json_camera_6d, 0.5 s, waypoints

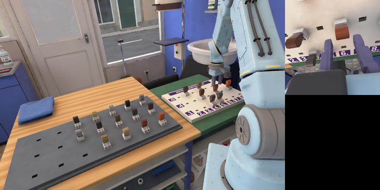R 381 -59 880, 11 87 48, 91 -28 31, 34. Base. Camera 495, -10 -87 -48
{"arm": {"position": [0.381, -0.059, 0.880], "rotation": [-0.401, -0.401, 0.824, 0.910, -0.278, 0.307], "gripper": 0.034}, "base": [0.000, 0.000, 0.000]}

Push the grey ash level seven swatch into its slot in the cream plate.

{"arm": {"position": [0.235, -0.049, 0.818], "rotation": [-0.800, -0.204, 0.565, 0.590, -0.444, 0.674], "gripper": 0.034}, "base": [0.000, 0.000, 0.000]}
